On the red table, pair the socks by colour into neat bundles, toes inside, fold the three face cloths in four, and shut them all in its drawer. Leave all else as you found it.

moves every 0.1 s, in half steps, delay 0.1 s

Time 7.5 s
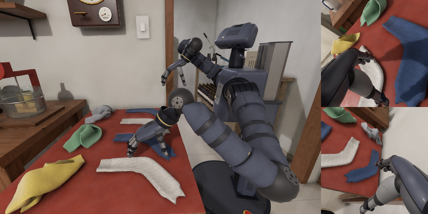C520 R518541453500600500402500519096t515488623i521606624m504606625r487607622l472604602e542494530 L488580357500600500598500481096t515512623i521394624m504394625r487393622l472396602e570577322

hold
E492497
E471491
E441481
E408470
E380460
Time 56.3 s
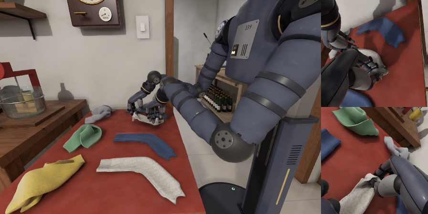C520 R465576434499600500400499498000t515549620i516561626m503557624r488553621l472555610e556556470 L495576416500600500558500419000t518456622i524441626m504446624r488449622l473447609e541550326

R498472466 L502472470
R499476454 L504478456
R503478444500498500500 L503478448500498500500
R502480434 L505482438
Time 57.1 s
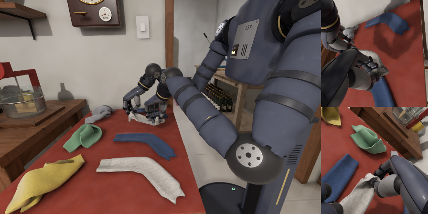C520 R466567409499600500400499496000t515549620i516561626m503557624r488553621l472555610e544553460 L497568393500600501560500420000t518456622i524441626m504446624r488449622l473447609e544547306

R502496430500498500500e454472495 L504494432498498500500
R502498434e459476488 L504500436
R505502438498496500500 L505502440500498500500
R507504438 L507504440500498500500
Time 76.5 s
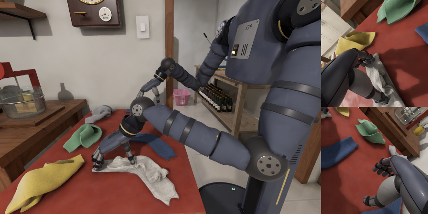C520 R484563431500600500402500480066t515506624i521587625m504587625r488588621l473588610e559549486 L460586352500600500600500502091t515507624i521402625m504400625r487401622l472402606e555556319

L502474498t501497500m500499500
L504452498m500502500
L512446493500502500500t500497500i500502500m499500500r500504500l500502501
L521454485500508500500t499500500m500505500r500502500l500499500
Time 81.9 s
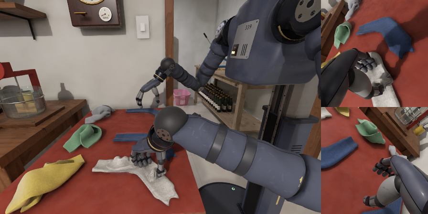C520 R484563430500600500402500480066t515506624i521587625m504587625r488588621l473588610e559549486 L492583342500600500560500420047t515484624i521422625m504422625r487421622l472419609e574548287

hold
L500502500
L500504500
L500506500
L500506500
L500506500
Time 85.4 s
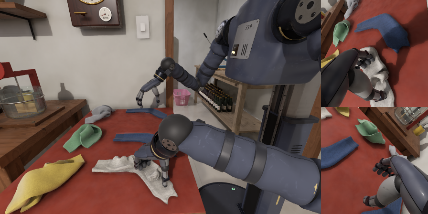C520 R484563430500600500402500480066t515506624i521587625m504587625r488588621l473588610e559549486 L494586339499600501560501420084t515500625i521401625m504401625r487406622l473408608e578547286

L504506494t501508499i500496499m500493500r500495500l500493497
L506508494t501506499i500498500m500495500
L506506496t501508499i500497500m500494500r500496500l499493497
L504506496t500506499r500497500
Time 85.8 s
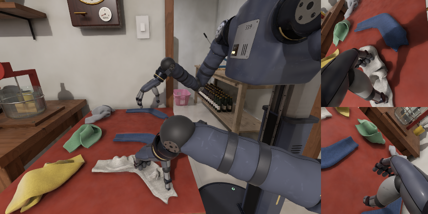C520 R484563430500600500402500480066t515506624i521587625m504587625r488588621l473588610e559549486 L495586338499600501560501420096t515508624i521396624m504396625r487401622l472401605e579547285

L504506496i500497499m500494500r500495500l500496498
L504506496t500499500i500499499m500496500
L504506496t499500500i500497498m499495500r500495500l500497498
L504506496i500498499
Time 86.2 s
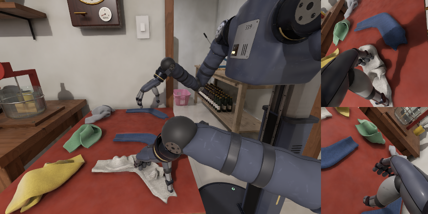C520 R484563430500600500402500480066t515506624i521587625m504587625r488588621l473588610e559549486 L496586337499600501560501420096t515511623i521394623m504391624r487395622l472398603e580546284

L504506496t500501500i500500501m500498501
Li500502502m500500501
L500504498m500502501
Lm500503501
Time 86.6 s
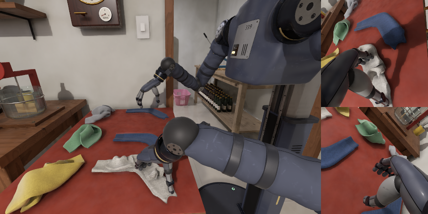C520 R484563430500600500402500480066t515506624i521587625m504587625r488588621l473588610e559549486 L496586337499600501559501420096t515512623i521393624m504389625r487393622l473399604e580546284

Li500502501m500504501
Lm500505501
Lm500506502
Lm500506502
L502502498m500507501
L502500498m500508501
L500496498
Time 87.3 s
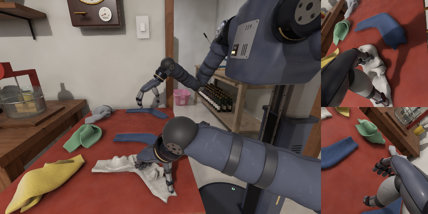C520 R484563431500600500402500480066t515506624i521587625m504587625r488588621l473588610e559549486 L496585337499600501559501420096t515512623i521395625m504392625r487393622l472399604e580546283

L500490498i500499500m500505501
L500486500
L500482500m500500499
L500482500m500497499
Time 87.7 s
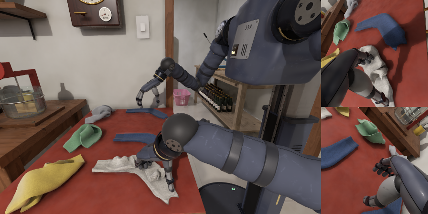C520 R484563430500600500402500480066t515506624i521587625m504587625r488588621l473588610e559549486 L496583337500600500559500420096t515512623i521395624m504398626r487393622l472399604e579545283

L500482500m500496499
L500484500
L500484500t500499500i500501500m500501500r500502500l500498499
L500482500m500501500
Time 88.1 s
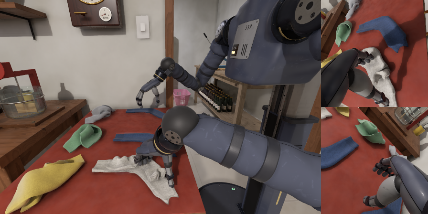C520 R484563430500600500402500480066t515506624i521587625m504587625r488588621l473588610e559549486 L496580337500600500560500420096t515512623i521395624m504394625r487393622l472399604e578545282

L500482500t500493501i500508501m500509500r500508500l500505502
L502484498t500491501i500508501m500505500r500510500l500504502
L504486496t500485501i500514501m500512500r500511500l500507504
L504486496t500487500i500512500m500512500r500511500l500506503
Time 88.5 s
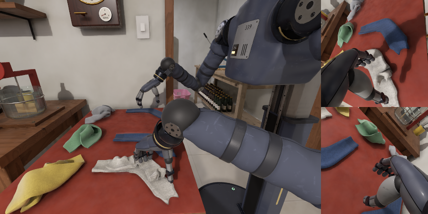C520 R484563430500600500402500480066t515506624i521587625m504587625r488588621l473588610e559549486 L496576336500600500560500420087t515504624i521403625m504401625r487403622l472402605e578544281

L502490498498500498500t500488500i500511500m500512500r500511500l500507503
L500492498t500494500i500510500m500512500r500511500l500511502
Lt500494500i500505500m500505500r500504500l500510501
Lt500496500i500504500m500505500r500504500l500505500
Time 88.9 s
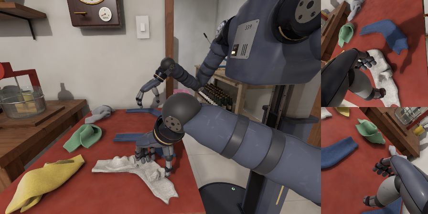C520 R484563430500600500402500480066t515506624i521587625m504587625r488588621l473588610e559549486 L497574336501600499560499420059t515491624i521418626m504416625r487416622l473413609e577543280

L502500500t500495500m500501500l500502500
Lt500488499i500506500m500503500
Lt500498500i500502500m500501500
L498500502t500502500i500499500
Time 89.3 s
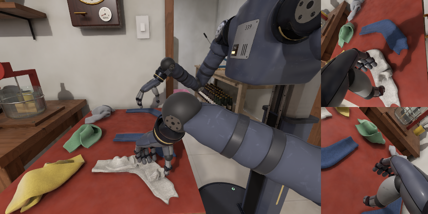C520 R484563430500600500402500480066t515506624i521587625m504587625r488588621l473588610e559549486 L497574336501600499560499420050t515484624i521421626m504419625r487418622l473417609e577543280

L496498504500496500500
L490496509500490500500
L483494513500484500500
L477494517500478502500
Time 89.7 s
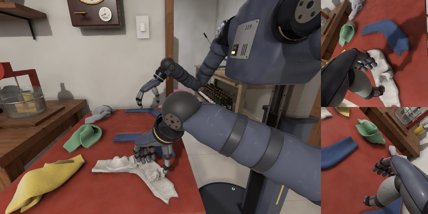C520 R484563430500600500402500480066t515506624i521587625m504587625r488588621l473588610e559549486 L496574337501600499563498423051t515486624i521420626m504420625r487419622l473417609e575544282

L471492522500474502500
L469494522500472500500
L467496522500472500500
L467498522500472500500
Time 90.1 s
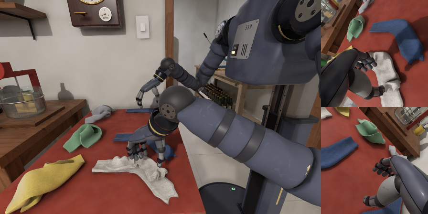C520 R484563430500600500402500480066t515506624i521587625m504587625r488588621l473588610e559549486 L489572341501600499577499436052t515486624i521420626m504420625r487419622l473417609e571549289

L467498522500472500500
L465498522500470500500
L463500524500468502500
L459502524500466502500i500501500m500501500r500501500l500501500
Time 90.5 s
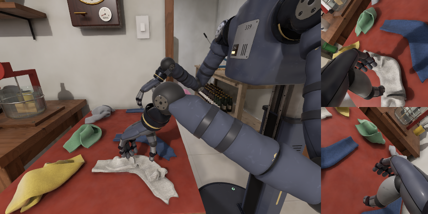C520 R484563430500600500402500480066t515506624i521587625m504587625r488588621l473588610e559549486 L482572346501600500589499454052t515486624i521420626m504420625r487419622l473417609e566553298

L457504524498464500500
L455506524498464500500t500497500i500502500r500502500l500501500
L457510524500466500500t500492500i500504500m500502500
L463514522500472500500t500498500i500502500m500501500l500501500
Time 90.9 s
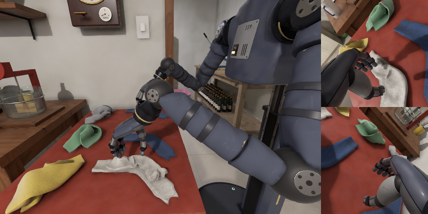C520 R484563430500600500402500480066t515506624i521587625m504587625r488588621l473588610e559549486 L473573351501600500598499479049t515485624i521421626m504420625r487420622l472418609e559555310

L469514518500478502500t500501500i500500499
L479522511500486502500i500499500
L486534505i500499500
L494540502498498500500
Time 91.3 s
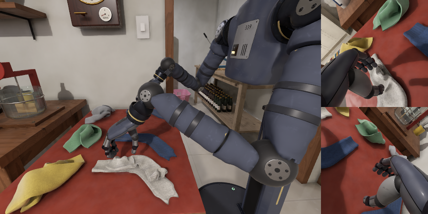C520 R484563431500600500402500480066t515506624i521587625m504587625r488588621l473588610e559549486 L467577355501600500600499493047t515484624i521422625m504421625r487421622l472419609e557556316

L498534500
L500522500
hold
hold
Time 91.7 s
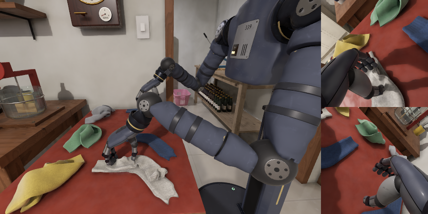C520 R484563430500600500402500480066t515506624i521587625m504587625r488588621l473588610e559549486 L466584355501600500600499493048t515484624i521422625m504421625r487421622l472419609e558557316

L500500500
hold
L500502500
L500504500
L502506500
L502506500
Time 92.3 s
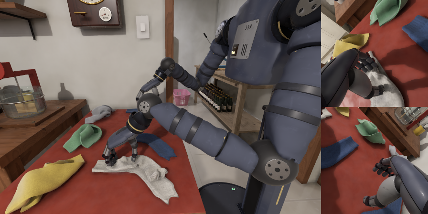C520 R484563431500600500402500480066t515506624i521587625m504587625r488588621l473588610e559549486 L466584355501600500600499493048t515484624i521422625m504421625r487421622l472419609e558557316

L500506500
L500506500
L500506500
L500508500
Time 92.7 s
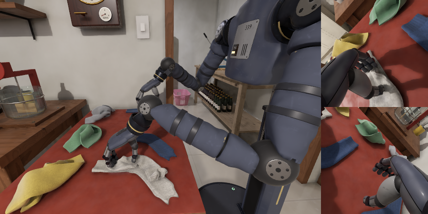C520 R484563431500600500402500480066t515506624i521587625m504587625r488588621l473588610e559549486 L466585355501600500600499493048t515484624i521422625m504422625r487421622l472419609e559557316

hold
hold
Li500499500
Lm500499501
hold
hold
Lt499500500
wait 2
Lt500503500i501497500m500496501r500498500l500498500
L498508500i501496500m500495501
L496508500t500506500i501493500m500492501r500496500l500496500
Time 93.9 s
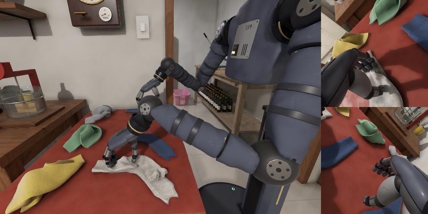C520 R484563431500600500402500480066t515506624i521587625m504587625r488588621l473588610e559549486 L466585355500600500600500494050t515486624i521420625m504422625r487419622l472418609e559557316

L494506500t500506500i500494500m500491501
L494506500t500508500i500493500m500489501r500495500l501498500
L494508500t500507500i499495500m500490501l500498500
L496508500t501509500i499494500m500490501r500495500l500496500
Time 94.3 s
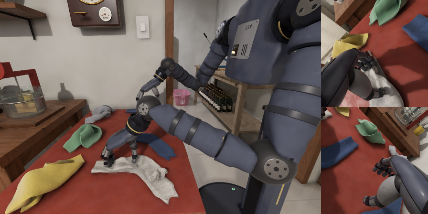C520 R484563431500600500402500480066t515506624i521587625m504587625r488588621l473588610e559549486 L465585355501600500600499493063t514492624i521413625m504415625r487415622l473414609e558557317

L496506500i499495500m500490501
L494508498t501509499i500493499m500488500r500496500l501498500
L492508498t501507499l500497499
L494508500t500508499i500495499m499488499r500496500l500495498
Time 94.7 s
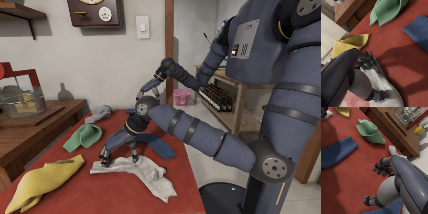C520 R484563431500600500402500480066t515506624i521587625m504587625r488588621l473588610e559549486 L464585355500600500600500493078t515499624i521406625m504408625r487410622l473410609e557557317

L494508500i500499501
L494508500t500508500m499488500r500495500l500495498
L494508500m500490500
L494508500t501507499i500498500m500489500r500495499l499495498
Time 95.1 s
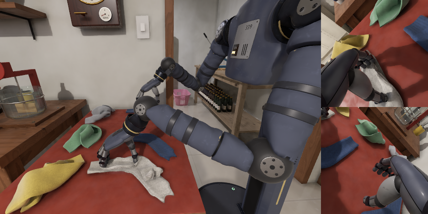C520 R484562431500600500402500480066t515506624i521587625m504587625r488588621l473588610e559549486 L463586355500600500600500493088t515506624i521404626m504402625r487405622l473405607e556556318

L494508498t501504499
L494508498t501505499i500495500m500488499r500495500l500497498
L494508500
L494508500t500506499i501495500m500488499r500496500l500496498
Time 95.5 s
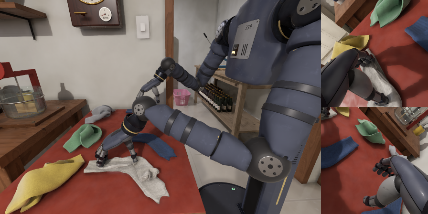C520 R484563431500600500402500480066t515506624i521587625m504587625r488588621l473588610e559549486 L462586355500600500600500494096t515509624i521399626m504394625r487400622l473403606e555556318

L494508500i501496499m500493499
L494508500t500506498i501494498m500493500r500496500l499494497
L494508500m500495500
L494508500t500496501i500501500m500503500r500504500l500503502
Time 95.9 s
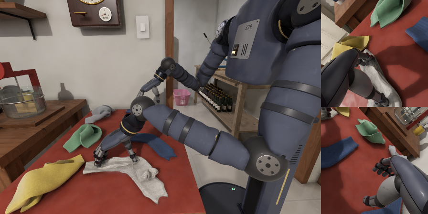C520 R484562431500600500402500480066t515506624i521587625m504587625r488588621l473588610e559549486 L460586355500600500600500494096t515514622i521396625m504389625r487396622l472397603e554556318

Lt500488504i500506502m500508501r500507500
Lt500483504i500508502m500510501
L502508498t500488503i500505501m500507501l500502501
Lt500495501i500502500m500504500
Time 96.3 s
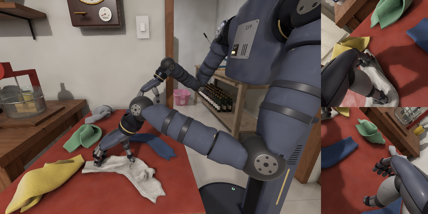C520 R484562431500600500402500480066t515506624i521587625m504587625r488588621l473588610e559549486 L460585356500600500600500493089t514504625i521402627m504397625r487403622l472402605e554556318

Lt501499500r500501500l500502501
Lt501500500r500502500
hold
Lt501500500
hold
L502504498t500501500i500499500
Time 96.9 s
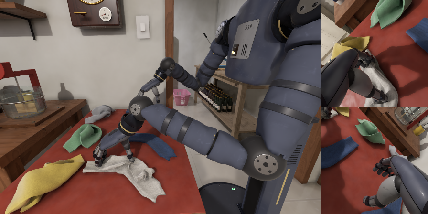C520 R484563431500600500402500480066t515506624i521587625m504587625r488588621l473588610e559549486 L460585356500600500600500493090t515505625i521403626m504398625r487404622l472404606e554556318

L502494498t500502500i500497500m500500501r500497500l500497499
L502478498t500503499i500496499r500494500l500495498
L504458498t500503499r500493500l500495498
L512450491500504500500
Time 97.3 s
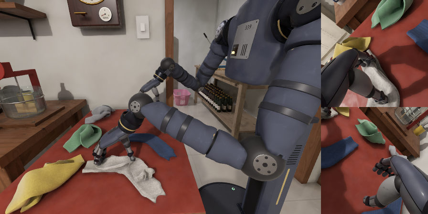C520 R484563430500600500402500480066t515506624i521587625m504587625r488588621l473588610e559549486 L460581355501600500600499493094t515507624i521399626m504398626r487399622l472400605e553555318

L525454483500512500500
L538460468502520500500
L552466455502528500500
L559474447500534500500
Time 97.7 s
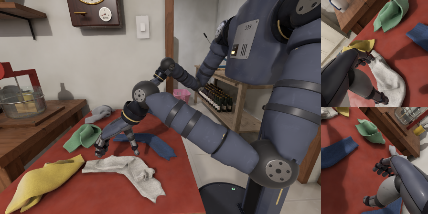C520 R484563431500600500402500480066t515506624i521587625m504587625r488588621l473588610e559549486 L468572349501600500598500480096t515509624i521398625m504398626r487397622l472400605e557554309

L565480444500538498500
L563486446500538498500
L559492451500534500500
L556498455500532500500r500501500
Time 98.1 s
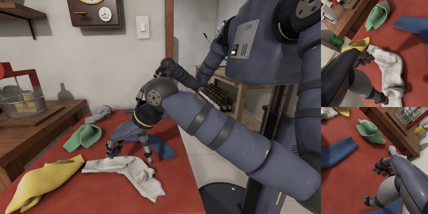C520 R484563430500600500402500480066t515506624i521587625m504587625r488588621l473588610e559549486 L481569338500600499589499455096t515509624i521398625m504398626r487397622l472400605e567550292

L552500459500530498500
L552502461502530498500t500499500i500501500m500501499l500499499
L552504461502528498500
L548504463500526500500r500501500l500499500
